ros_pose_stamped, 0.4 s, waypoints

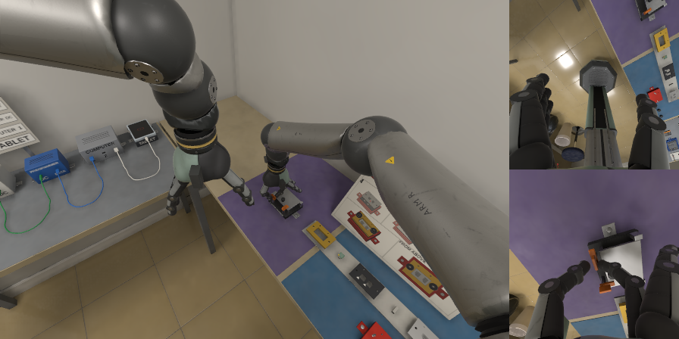R 652 -72 909, 0 -1 -100, 39 -92 0, 10, tips 0 -15 145, 23 97 134, 0 13 147, -23 99 133. L 402 88 1225, 0 0 -100, 0 -100 0, 126, tips 0 76 145, 23 -74 147, 0 -74 147, -23 -74 147. Base. Camera 137 2 1588, 69 0 -72, 0 -100 0
right_pose: {position: {x: 0.6515, y: -0.0716, z: 0.9094}, orientation: {x: 0.980, y: 0.200, z: -0.003, w: 0.003}}
right_gripper: {position: 0.0102}
right_thumb: {thumb_x: 0.0000, thumb_y: -0.0152, thumb_z: 0.1449}
right_index: {index_x: 0.0230, index_y: 0.0973, index_z: 0.1338}
right_middle: {middle_x: 0.0000, middle_y: 0.0128, middle_z: 0.1467}
right_ring: {ring_x: -0.0230, ring_y: 0.0989, ring_z: 0.1325}
left_pose: {position: {x: 0.4018, y: 0.0876, z: 1.2251}, orientation: {x: 1.000, y: 0.000, z: -0.001, w: 0.000}}
left_gripper: {position: 0.1261}
left_thumb: {thumb_x: 0.0000, thumb_y: 0.0757, thumb_z: 0.1449}
left_index: {index_x: 0.0230, index_y: -0.0740, index_z: 0.1466}
left_middle: {middle_x: 0.0000, middle_y: -0.0740, middle_z: 0.1466}
left_ring: {ring_x: -0.0230, ring_y: -0.0740, ring_z: 0.1466}
base: {forward: 0.0000, left: 0.0000, turn_left: 0.000}

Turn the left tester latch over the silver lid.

right_pose: {position: {x: 0.6519, y: -0.0708, z: 0.9057}, orientation: {x: 0.987, y: -0.163, z: -0.003, w: 0.002}}
right_gripper: {position: 0.0000}
right_thumb: {thumb_x: 0.0000, thumb_y: 0.0033, thumb_z: 0.1366}
right_index: {index_x: 0.0230, index_y: 0.0937, index_z: 0.1367}
right_middle: {middle_x: 0.0000, middle_y: -0.0144, middle_z: 0.1318}
right_ring: {ring_x: -0.0230, ring_y: 0.0936, ring_z: 0.1369}
left_pose: {position: {x: 0.4023, y: 0.0865, z: 1.2250}, orientation: {x: 1.000, y: 0.000, z: -0.002, w: 0.000}}
